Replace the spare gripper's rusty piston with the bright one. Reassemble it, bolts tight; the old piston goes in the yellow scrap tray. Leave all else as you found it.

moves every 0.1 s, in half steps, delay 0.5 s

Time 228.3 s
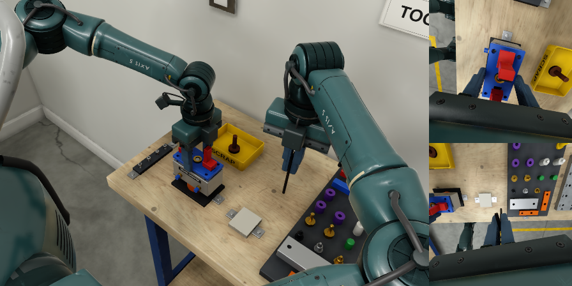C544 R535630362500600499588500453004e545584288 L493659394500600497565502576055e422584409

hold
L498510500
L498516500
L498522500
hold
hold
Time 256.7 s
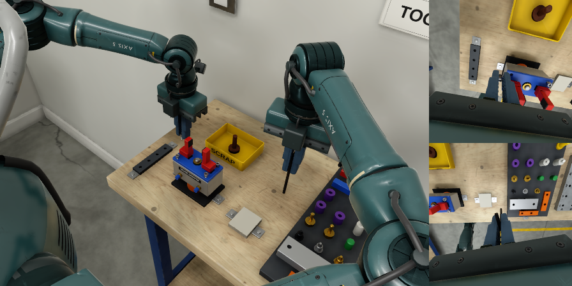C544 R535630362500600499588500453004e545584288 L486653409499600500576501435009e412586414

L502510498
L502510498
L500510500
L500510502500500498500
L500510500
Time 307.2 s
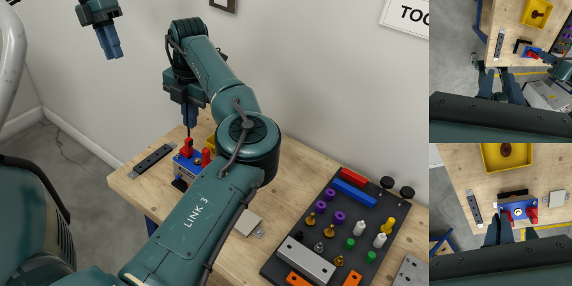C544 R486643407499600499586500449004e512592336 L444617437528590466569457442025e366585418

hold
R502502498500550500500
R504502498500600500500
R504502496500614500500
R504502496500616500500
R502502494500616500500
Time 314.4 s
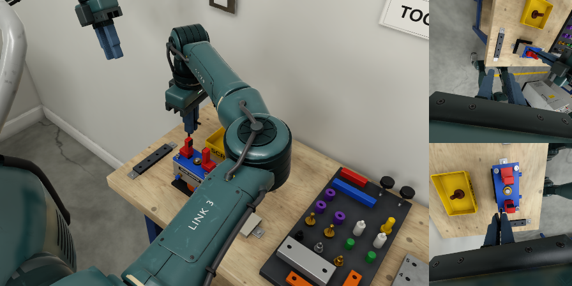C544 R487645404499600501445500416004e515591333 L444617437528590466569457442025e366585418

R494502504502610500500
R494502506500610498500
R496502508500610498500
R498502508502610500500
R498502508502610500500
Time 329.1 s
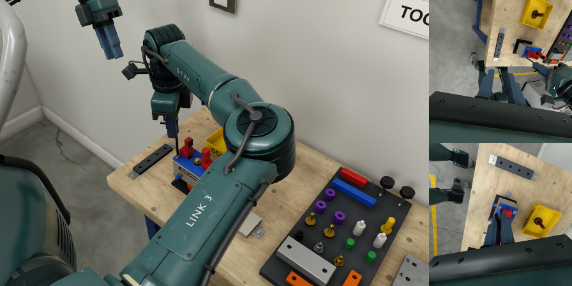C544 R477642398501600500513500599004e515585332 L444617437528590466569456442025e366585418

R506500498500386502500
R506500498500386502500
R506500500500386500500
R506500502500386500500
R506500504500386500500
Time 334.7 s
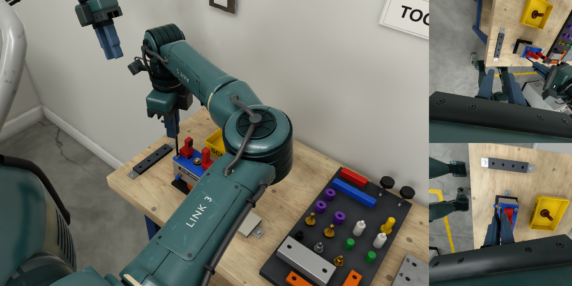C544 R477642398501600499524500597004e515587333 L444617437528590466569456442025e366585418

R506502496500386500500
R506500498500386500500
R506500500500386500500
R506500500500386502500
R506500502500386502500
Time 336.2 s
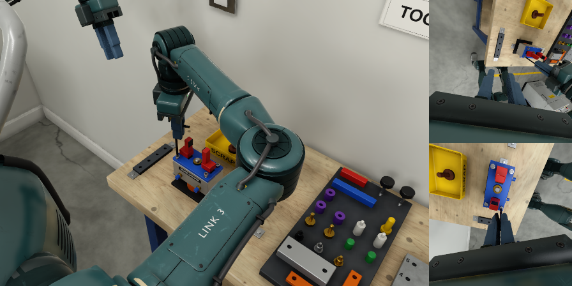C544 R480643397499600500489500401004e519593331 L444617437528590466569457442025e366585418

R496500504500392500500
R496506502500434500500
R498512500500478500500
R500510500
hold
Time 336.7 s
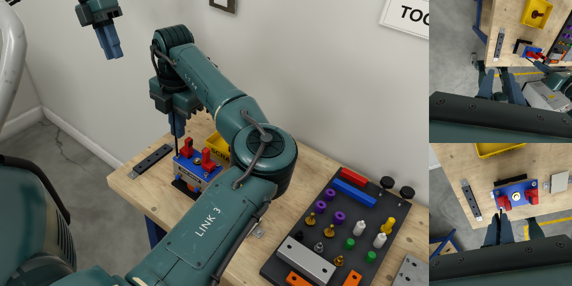C544 R480643399499600499576500435004e517594333 L444617437528590466569457442025e366585418

R500502500
hold
R500502500500508500500
R502502500500550500500
R504502498500592500500
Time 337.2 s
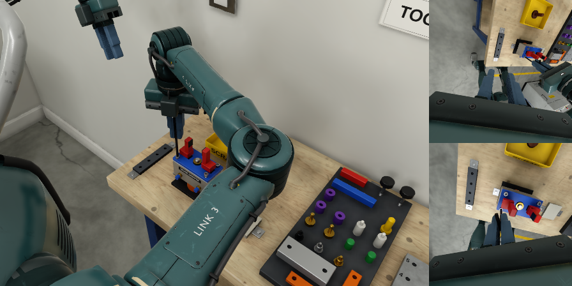C544 R479644399500600498598500481004e516595334 L444617437528590466569457442025e366585418

R504502496500612500500
R504502496500616500500
R502502494500616500500
R500502494500616498500
R498502494500616500500
R498502494500614500500
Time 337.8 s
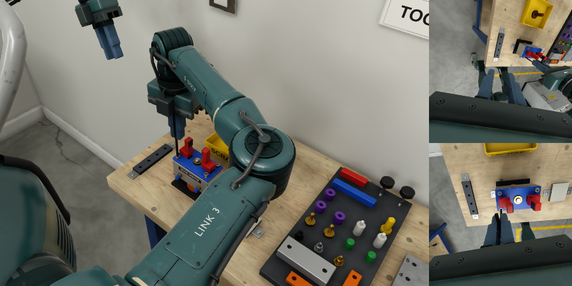C544 R480644399499600499579500439004e516595333 L444617437528590466569457442025e366585418

R496502496500614500500
R496502496500616500500
R494502498502616500500
R494502498502616500500
R492502500502616500500
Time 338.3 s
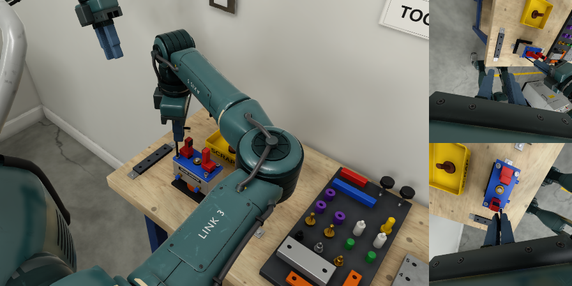C544 R480644397499600500480500402004e518594332 L444617437528590466569457442025e366585418

R492502502500616500500
R494502504500616500500
R494502504502616500500
R494502506502616498500
R496502508500614498500
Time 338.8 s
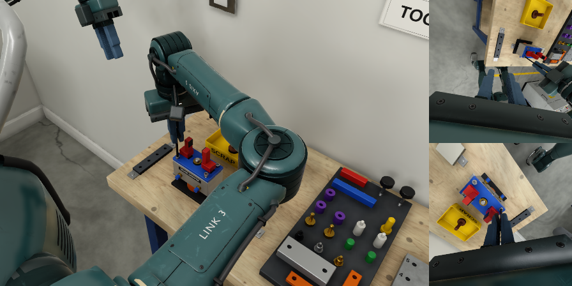C544 R479644396500600501404500473004e519593331 L444617437528590466569457442025e366585418

R498502508500614498500
R498502508502616498500
R500502508502616498500
R502502508502616500500
R504502508502616500500
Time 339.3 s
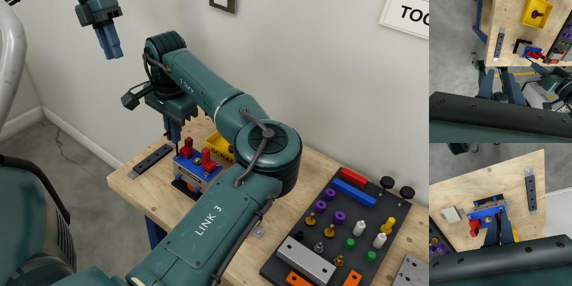C544 R478644396501600500433500574004e518591332 L444617437528590466569457442025e366585418

R504500506502606498500
R502494504500560498500
R500486502500502500500
R498488498502446500500
R498496496500406500500
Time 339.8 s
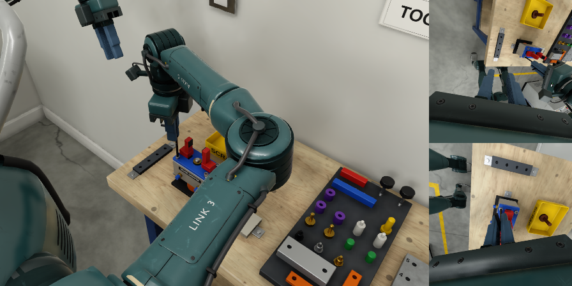C544 R477645398501600499536500593004e516590333 L444617437528590466569457442025e366585418

R500500494500388500500
R500500494500386502500
R500500494500386500500
R500500494500386500500
R502500494500386500500
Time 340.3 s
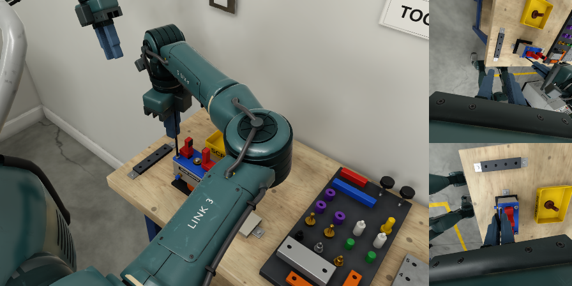C544 R477643398501600500544500590004e515588333 L444617437528590466569456442025e366585418

R506502494500386500500
R506502496498386500500
R504500498498386500500
R504500500500386502500
R506500500500386502500
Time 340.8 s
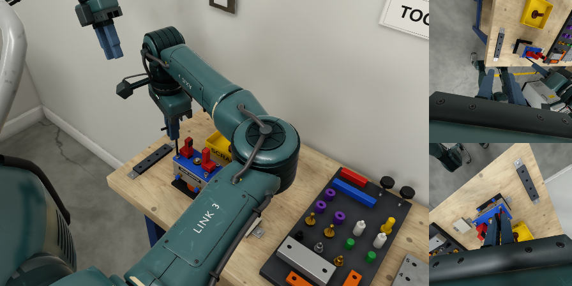C544 R477643397501600501441500581004e517590332 L444617437528590466569456442025e366585418

R508500502500386500500
R506500502500386500500
R504500504500386502500
R504500506500386502500
R502500506500386500500
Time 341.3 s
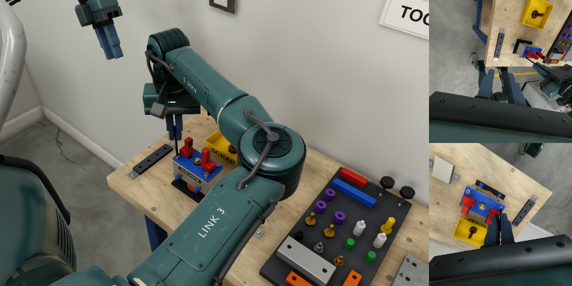C544 R479643396500600501401500485004e519592331 L444617437528590466569456442025e366585418

R500500506500386500500
R500500506500386500500
R500500506500386500500
R498500504500386500500
R496500504500386502500
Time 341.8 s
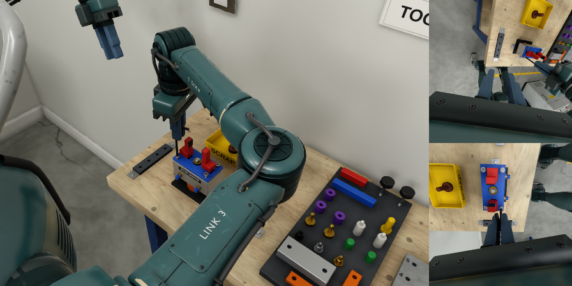C544 R480643397498600500467500405004e519594331 L444617437528590466569457442025e366585418

R494500504500386502500
R494502504500394500500
R496508502500434500500
R500512500500476500500
R502510500
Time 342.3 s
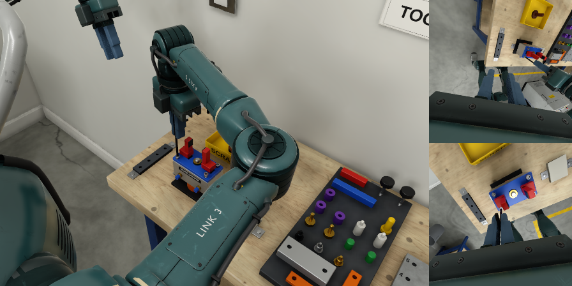C544 R480643399499600499569500427004e517595333 L444617437528590466569457442025e366585418

hold
R500502500
hold
R500502500500510500500
R502502500500550500500
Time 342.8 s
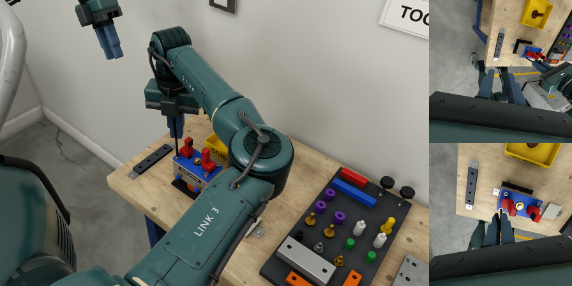C544 R479645399500600499598500482004e516596334 L444617437528590466569457442025e366585418

R504502498500592500500
R504502496500612500500
R504502496500616500500
R502502496500614500500
R502502494500614500500
R500502494500614500500
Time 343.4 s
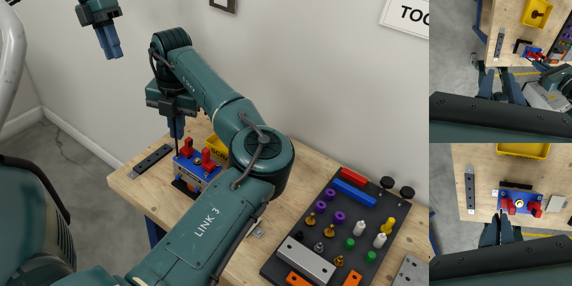C544 R479645399500600499591500458004e516596334 L444617437528590466569457442025e366585418

R498502494500614500500
R496502496500614500500
R496502496500614500500
R494502498500614500500
R494502498502616500500
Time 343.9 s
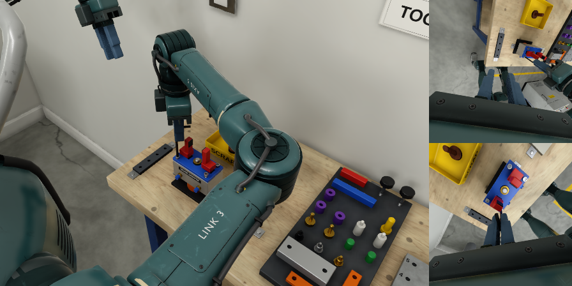C544 R481645398499600500504500400004e518595332 L444617437528590466569456442025e366585418

R492502500502616498500
R492502502500614500500
R494502504500614500500
R494502504502614500500
R494502506502614498500
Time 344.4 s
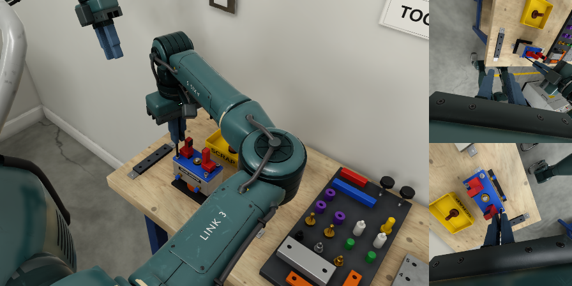C544 R480645396499600501419500441004e519594331 L444617437528590466569457442025e366585418

R496502506502614498500
R498502508502614500500
R498502508502616500500
R500502508500616498500
R502502508500608500500
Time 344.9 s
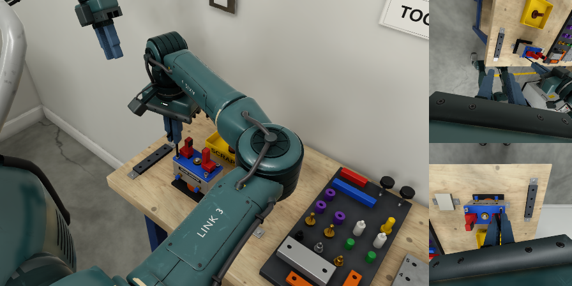C544 R478645396501600501416500554004e518593331 L444617437528590466569457442025e366585418

R502502506500570500500
hold
hold
hold
R500502500500486500500
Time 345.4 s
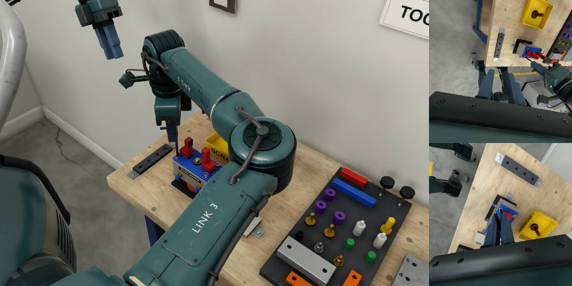C544 R477645397501600500497500600004e516591333 L444617437528590466569457442025e366585418

R500500500500468500500
R500492500500474500500
R500484500500482500500
R500480498500452500500
R502484494500412500500
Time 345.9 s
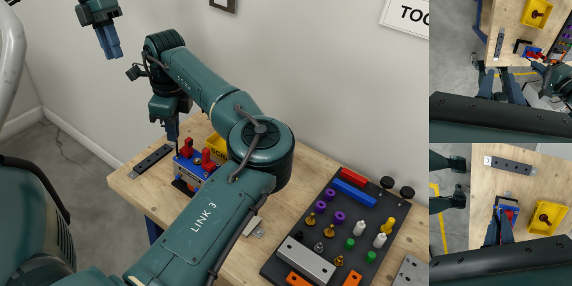C544 R477645398501600500525500597004e516591333 L444617437528590466569457442025e366585418

R502486492500396500500
R504486488500392500500
R509486482500390500500
R513490478500390502500
R515494479500392502500
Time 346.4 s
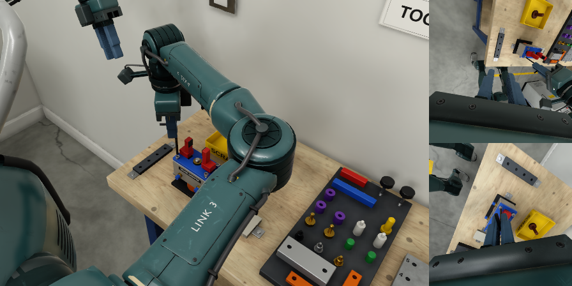C544 R477642397501600500486500599004e516590333 L444617437528590466569456442025e366585418

R519498477500392500500
R523500475498390500500
R527502477498390500500
R529502479500392502500
R531500481500392502500
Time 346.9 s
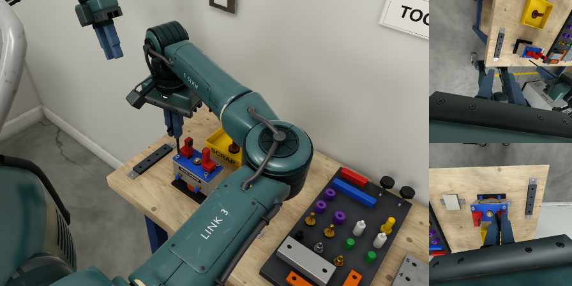C544 R480638393500600502408500538004e520590329 L444617437528590466569456442025e366585418

R531500485500390500500
R529500487500390500500e517500481
R526500491498390500500
R526500495498392500500
R522502497500392502500
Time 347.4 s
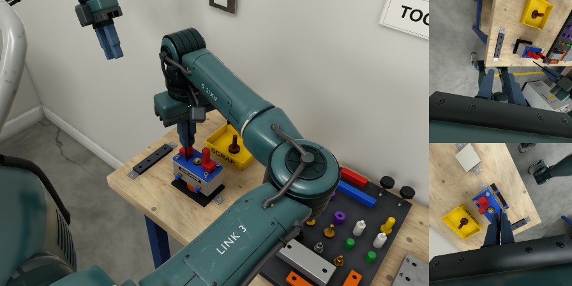C544 R487638387499600501420500440004e527592323 L444617437528590466569456442025e366585418

R518502499500390502500
R512502502500390500500
R506502504500390500500
R500502504500390500500
R496502504500400500500
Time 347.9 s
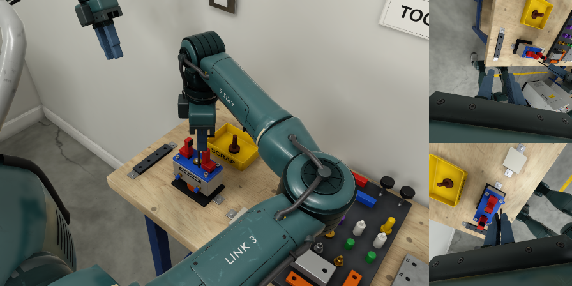C544 R494638384499600500512500401004e531594319 L444617437528590466569456442025e366585418

R496500502500438500500
R498500500500478500500
R500500500
hold
R500502500500506500500
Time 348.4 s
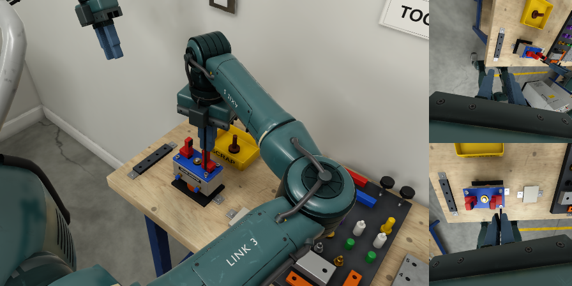C544 R496639385500600499592500460004e531595319 L444617437528590466569457442025e366585418

R502512500500530502500
R506522500500550502500
R506524500500538500500
R502518500
R500510500
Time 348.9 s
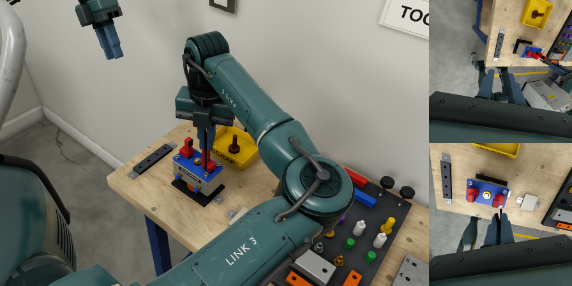C544 R496639385500600499597500477004e531595319 L444617437528590466569456442025e366585418

hold
hold
R502502498500546500500
R504502496500592500500
R504502496500608500500
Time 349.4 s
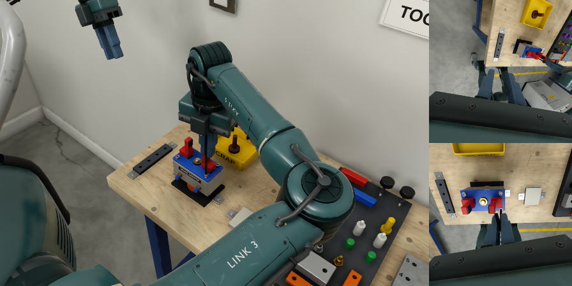C544 R497644385499600499588500453004e532598319 L444617437528590466569457442025e366585418

R502502496500610498500
R500502496500610498500
R500502496500610500500
R498502496500610500500
R498502496502610500500
R496502496502610498500
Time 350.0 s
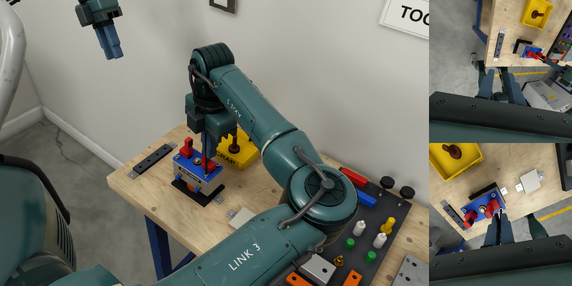C544 R497644385498600499559501419004e533598318 L444617437528590466569457442025e366585418

R496502498502610498500e502494496
R496504500500610500500
R496504502502610500500
R494504502502610498500
R494504504502610498500
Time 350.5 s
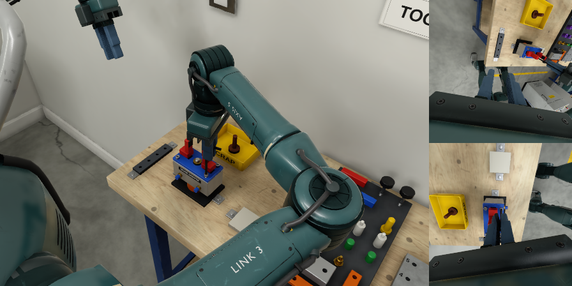C544 R498644383499600500459500409004e534597316 L444617437528590466569457442025e366585418

R496502504500610498500
R496502506500610498500
R498504506502610498500
R498504506502610498500
R500502508502610498500
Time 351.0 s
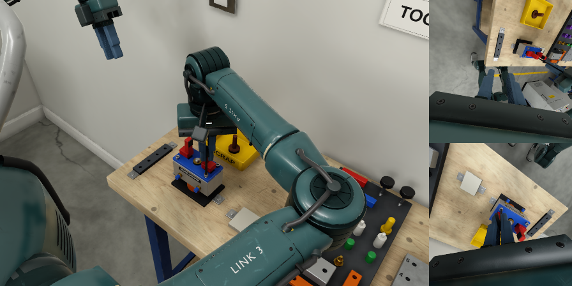C544 R496644382500600501400500501004e534596316 L444617437528590466569457442025e366585418

R500502508500610498500
R502502508500610498500
R504502508500610498500
R504502506500610498500
R504500506500600498500
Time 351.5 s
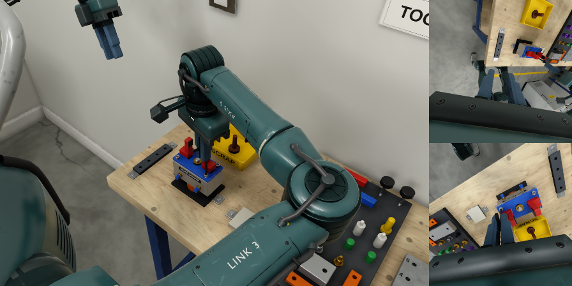C544 R495644383501600500451500587004e533595317 L444617437528590466569457442025e366585418

R504494504500556498500
R502488500500502498500
R500488498502446500500
R496494496502404500500
R498500494500388500500
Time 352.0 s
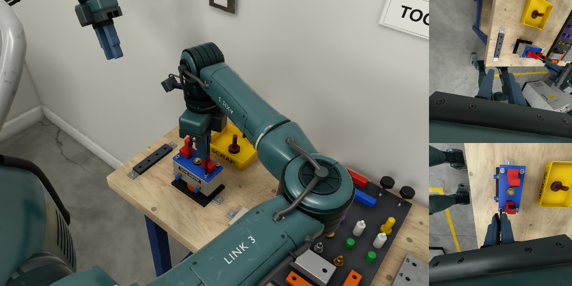C544 R495644384501600499551501586004e531594319 L444617437528590466569456442025e366585418

R500500494500386500500
R500500494500386502500e504496494
R502500494500386502500 Le498494498
R502500496500386500500
R504502496500386500500
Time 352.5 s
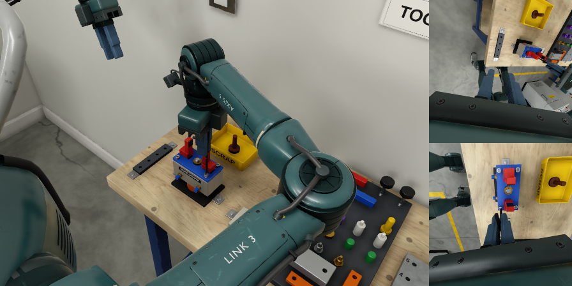C544 R495642385501600499548500588004e531594319 L444617437528590466569456442025e366585418

R506502496500386500500
R506500496500386500500
R504498498500386502500
R504500500500386502500
R506502502500386500500
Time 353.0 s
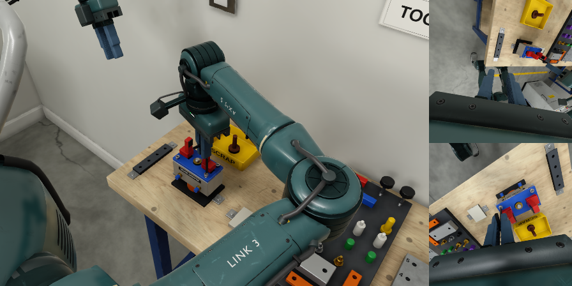C544 R495642383501600501435500576004e533594317 L444617437528590466569456442025e366585418

R506500504500386500500
R504500504500386500500
R504500504500386502500
R502500506500386502500
R502500506500386500500
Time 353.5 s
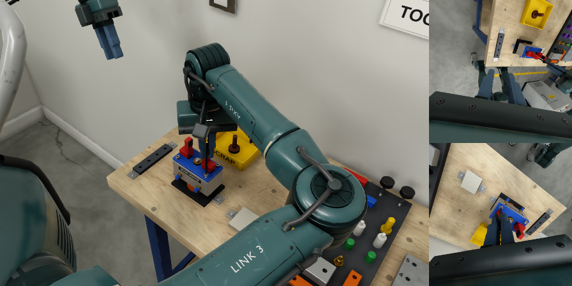C544 R496642382500600502402500478004e534596316 L444617437528590466569456442025e366585418

R500500506500386500500
R498500506500386500500
R498500506500386500500
R498500504500386500500
R496500504500386502500
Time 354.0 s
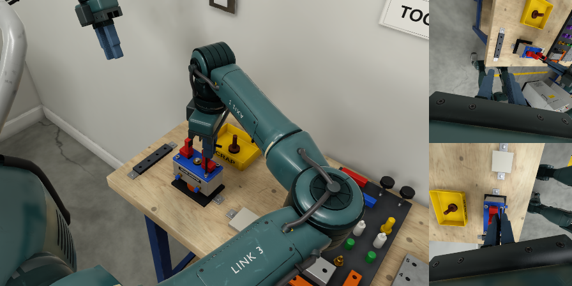C544 R498642383498600501474500403004e534597316 L444617437528590466569457442025e366585418

R494502504500394502500
R496508502500434500500
R500512500
R500508500500496500500
R500506500
